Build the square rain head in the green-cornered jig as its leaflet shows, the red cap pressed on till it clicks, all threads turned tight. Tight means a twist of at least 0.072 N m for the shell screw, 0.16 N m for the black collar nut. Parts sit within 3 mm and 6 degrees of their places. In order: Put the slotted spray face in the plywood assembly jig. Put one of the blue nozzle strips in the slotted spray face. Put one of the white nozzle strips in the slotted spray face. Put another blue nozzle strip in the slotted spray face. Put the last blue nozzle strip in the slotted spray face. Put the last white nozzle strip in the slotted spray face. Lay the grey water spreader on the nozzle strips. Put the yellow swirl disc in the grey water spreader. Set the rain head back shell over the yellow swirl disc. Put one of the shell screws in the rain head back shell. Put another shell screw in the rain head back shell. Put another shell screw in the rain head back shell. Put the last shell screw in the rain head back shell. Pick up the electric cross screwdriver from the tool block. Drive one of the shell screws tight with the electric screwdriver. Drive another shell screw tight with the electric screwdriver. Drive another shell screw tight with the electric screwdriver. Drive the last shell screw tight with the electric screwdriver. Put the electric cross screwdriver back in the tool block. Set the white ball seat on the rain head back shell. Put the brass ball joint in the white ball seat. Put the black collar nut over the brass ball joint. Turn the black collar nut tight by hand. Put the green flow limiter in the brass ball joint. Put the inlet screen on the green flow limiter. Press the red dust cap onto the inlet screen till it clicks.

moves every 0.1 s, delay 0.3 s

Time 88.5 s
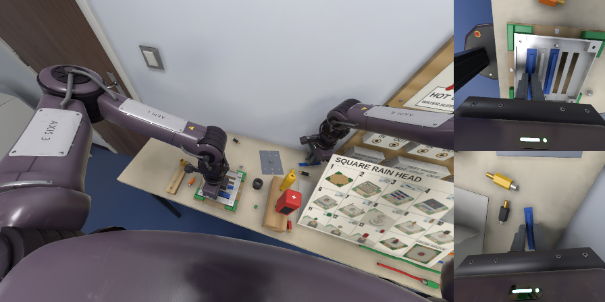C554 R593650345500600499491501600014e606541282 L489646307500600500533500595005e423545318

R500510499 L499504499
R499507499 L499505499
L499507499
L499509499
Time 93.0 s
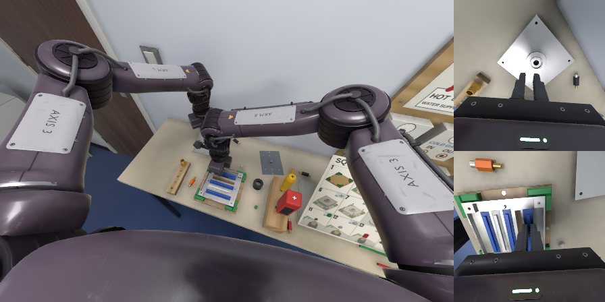C554 R492647329500600500531500595005e554546303 L473636373500600500590500545014e431536318

hold
R503500498 L503500498
R504500498
L502499498
hold
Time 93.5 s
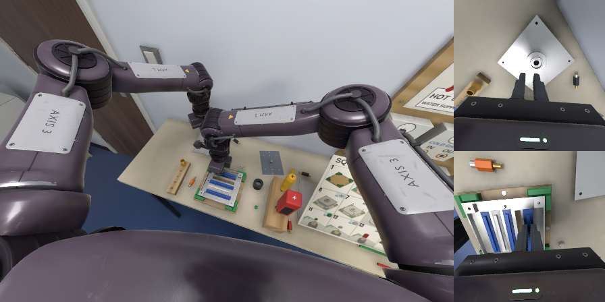C554 R492647329500600500531500595005e554546303 L473636373500600500589500545014e431536318

hold
hold
R501500499
R501501499500501500500
R501502499
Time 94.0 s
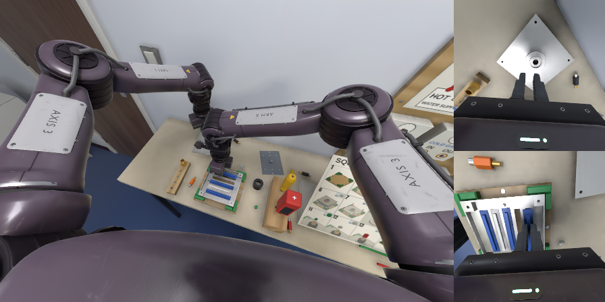C554 R493647329500600500531500595005e555546303 L474636373500600500590500545014e431536318

R501503498
R501506498
R501508499
R501508499
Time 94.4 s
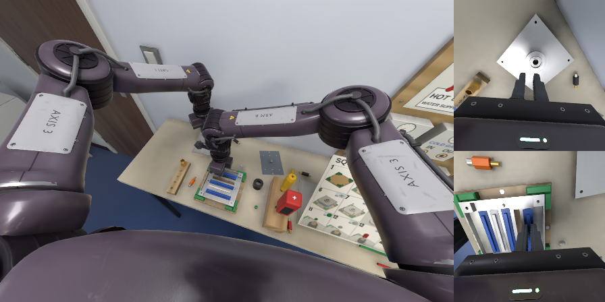C554 R493648329500600500532500595005e554547303 L474636373500600500589500545014e431536318

R501506499
R501503498
R501501498
hold
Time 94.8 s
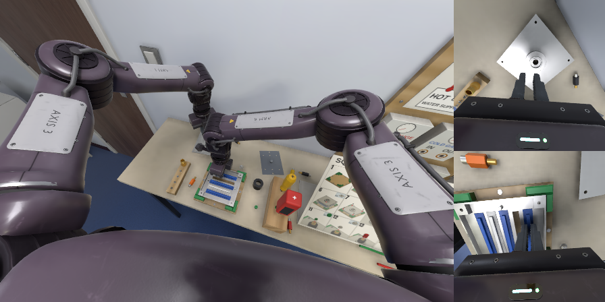C554 R493652329500600500532500595005e554549303 L474636373500600500589500545014e431536318

hold
R501500499500500501510
R501500499500500501509
hold
hold
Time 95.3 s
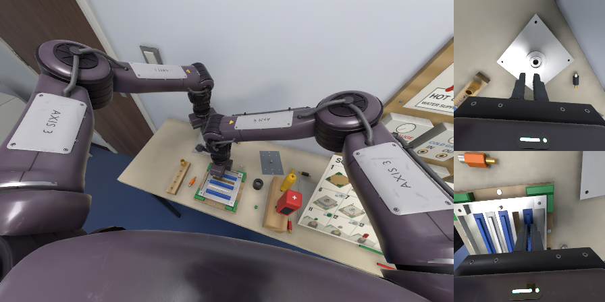C554 R493652329500600500532500595005e554549303 L474636373500600500589500545014e431536318

hold
R500499499500500500500
R501493498 L501499498500496500500
R503482497 L500499498500489500500
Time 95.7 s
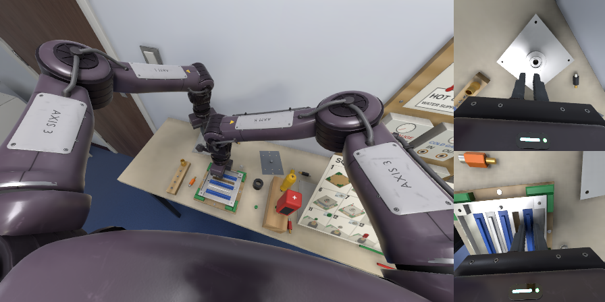C554 R493652329500600500532500595014e554549303 L474636373500600500590500545014e431536318

R506470496 L500499498500484500500
R509461493 L501499499500483500500
R512456491e515470496 L500499499500483501500
R514454490e514464493 L500499498500483500500
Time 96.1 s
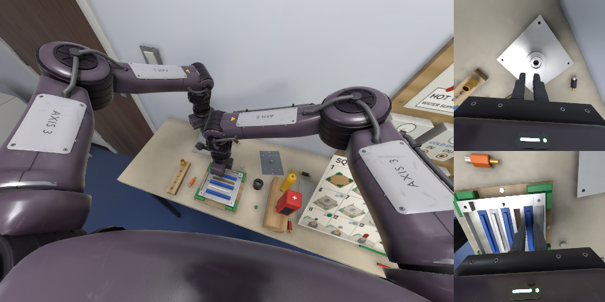C554 R494645328500600500532500595014e557545303 L474636373501600500582500557014e431537318

R514453490e516463490 L501499498500483500500
R514453490e514462487 L499500498500483500500
R514452490e514463485 L500499499501483500500
R514452489e512461481 L500499499500483500500
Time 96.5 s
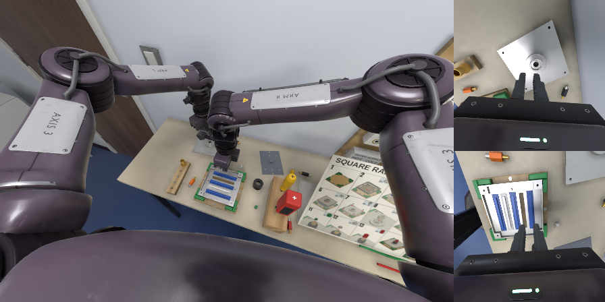C554 R499625324500600500532500595014e564530300 L473636373500600500565500576014e430539318

R514454489e511464479 L501499498500483500500
R513457490e509466477 L501500498500483500500
R512462491e508472480 L500500499500487500500
R511469492 L500499499
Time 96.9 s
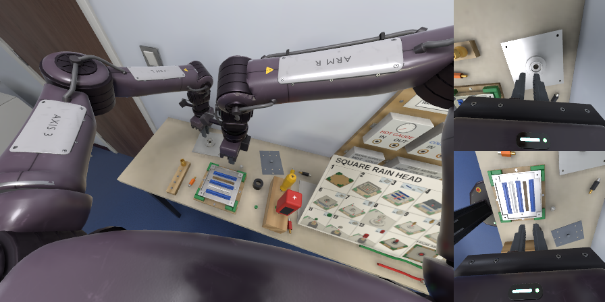C554 R505604320500600500532500595014e571512291 L473636373500600500542500591014e429540319

R508480494
R504491497
hold
hold
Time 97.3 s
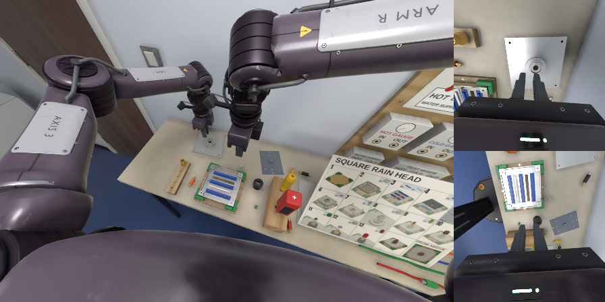C554 R509591318500600500532500595014e575504284 L473636374501600500532500595014e429542319

hold
hold
R501500498
L500498498
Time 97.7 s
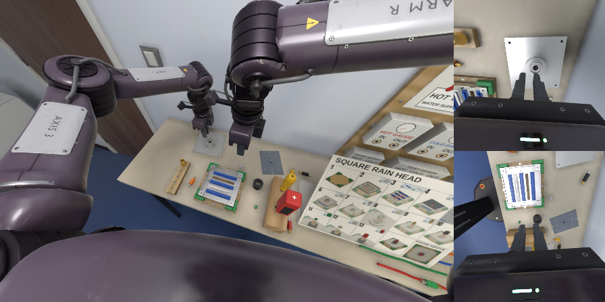C554 R509591317500600500532500595014e575503284 L473636374501600500532500595014e429541319

R500500498
hold
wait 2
B500498500
B499492500
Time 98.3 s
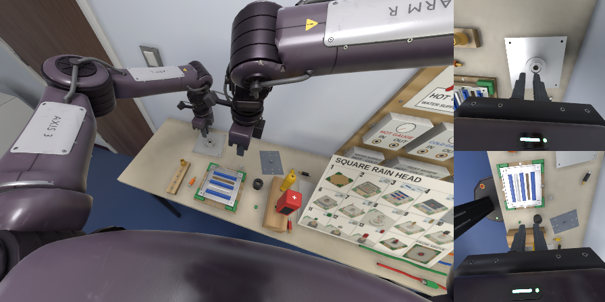C554 R509591317500600500532500595014e575504284 L473636373501600500532500595014e429541319

B498484500
B497475500
B495467500
B494459500
B494453499
